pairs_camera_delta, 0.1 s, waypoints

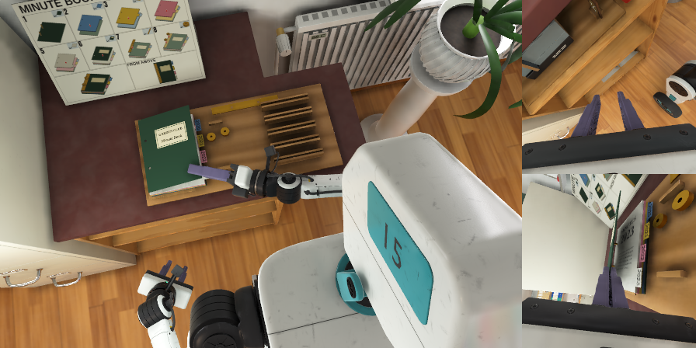R -176 -11 1071, -95 -18 26, 22 21 95, 2. L -248 276 1190, -1 -16 99, 93 36 7, 37. Base. Camera 1913, 0 -26 -96

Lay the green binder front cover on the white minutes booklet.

R: position x=+0 y=+3 z=+7 rotation rx=+0.3 ry=-0.4 rz=-0.3 grip=-2 | L: position x=+0 y=-1 z=+0 rotation rx=+0.3 ry=+0.0 rz=-0.3 | base forward=+0 left=+0 turn_left=+0.0
